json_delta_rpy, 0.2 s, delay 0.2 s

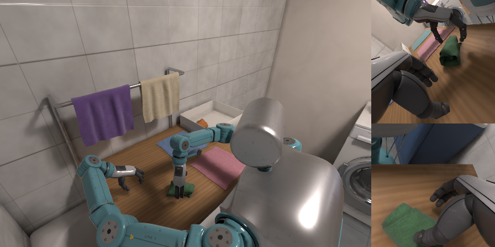R 430 34 68, 13 -23 -97, -49 83 -26, 66, tips 15 7 125, 21 88 126, 4 88 125. L 588 183 97, -6 -19 -98, 31 93 -20, 46, tips 15 -16 124, 21 -77 125, 4 -77 125. Base. Camera 30 456 762, 57 -64 -51, -75 -66 -1

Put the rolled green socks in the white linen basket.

{"right": {"position": {"x": 9.2, "y": -15.9, "z": 8.9}, "rotation": {"roll": 4.8, "pitch": 3.0, "yaw": -0.4}, "grip": 0.89}, "left": {"grip": 0.49}}
